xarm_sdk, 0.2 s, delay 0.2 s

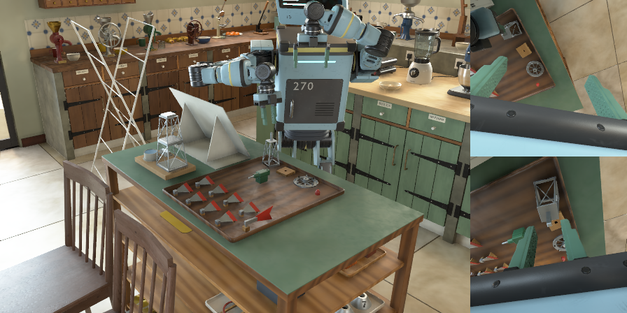R 382 -224 1073, 19 10 -98, -50 87 -1, 34. L 361 -64 1306, 0 0 -100, 0 100 0, 110. Base. Camera 2186 -344 1692, -92 -1 -40, -1 100 -1
right.set_servo_cartesian([381.9, -223.8, 1072.7, -179.4, 12.0, -149.8])
right.set_gripper_position(266)
left.set_servo_cartesian([360.9, -64.3, 1305.9, -180.0, 0.0, -179.9])
left.set_gripper_position(850)
base.move(0.0, 0.0, 0.0)

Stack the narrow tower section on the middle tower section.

right.set_servo_cartesian([395.2, -218.7, 1042.4, -179.8, 12.3, -150.4])
left.set_servo_cartesian([361.1, -64.5, 1305.5, -180.0, 0.0, -179.9])
